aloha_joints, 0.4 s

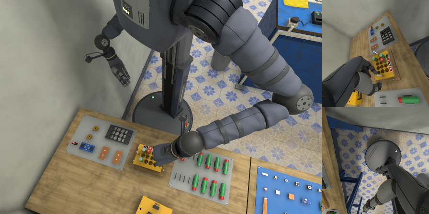R joints -45 9 0 122 39 -75 95, 174 -113 71, 9 92 -37, -8 -36 -93, 96, tips 15 -12 123, 21 106 124, 4 106 125, -13 107 122, -28 104 102. L joints -30 57 -4 121 53 -48 -22, 322 313 121, -4 14 -99, -69 71 13, 14, tips 15 -26 124, 15 -68 125, 6 -43 74, -10 -40 66, -22 -39 60. Torso joints 876. Base. Camera 424 392 847, -31 -30 -90, -68 73 -1
[-0.515, 1.001, -0.070, 2.118, 0.918, -0.841, -0.386, 0.15, 0.015, -0.026, 0.124, 0.015, -0.068, 0.125, 0.006, -0.043, 0.074, -0.010, -0.040, 0.066, -0.022, -0.039, 0.060, -0.783, 0.164, -0.007, 2.128, 0.679, -1.302, 1.651, 1.00, 0.015, -0.012, 0.123, 0.021, 0.106, 0.124, 0.004, 0.106, 0.125, -0.013, 0.107, 0.122, -0.028, 0.104, 0.102, 0.876, 0.000, 0.000, 0.000]

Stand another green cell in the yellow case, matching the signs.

[-0.367, 1.035, -0.109, 1.679, 1.680, -1.110, -0.982, 0.15, 0.015, -0.026, 0.124, 0.015, -0.068, 0.125, 0.006, -0.043, 0.074, -0.010, -0.041, 0.065, -0.022, -0.039, 0.060, -0.781, 0.164, -0.007, 2.128, 0.678, -1.303, 1.652, 1.00, 0.015, -0.012, 0.123, 0.021, 0.106, 0.124, 0.004, 0.106, 0.125, -0.013, 0.107, 0.122, -0.028, 0.104, 0.102, 0.876, 0.000, 0.000, 0.000]
